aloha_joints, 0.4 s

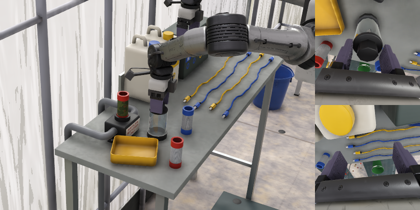R joints 91 7 -83 85 -90 98 -102, 514 59 228, 0 0 -100, 0 -100 0, 94. L joints -46 118 22 113 99 -58 47, 437 419 120, 0 0 -100, 18 -98 0, 56. Torso joints 342. Camera -204 1739 948, 38 -78 -49, -88 -47 5
[-0.797, 2.063, 0.384, 1.966, 1.735, -1.019, 0.815, 0.59, 1.583, 0.123, -1.441, 1.480, -1.571, 1.703, -1.784, 1.00, 0.342]

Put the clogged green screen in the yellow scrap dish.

[-0.750, 2.057, 0.385, 1.969, 1.761, -1.060, 0.802, 0.59, 1.583, 0.123, -1.441, 1.480, -1.571, 1.703, -1.784, 1.00, 0.342]
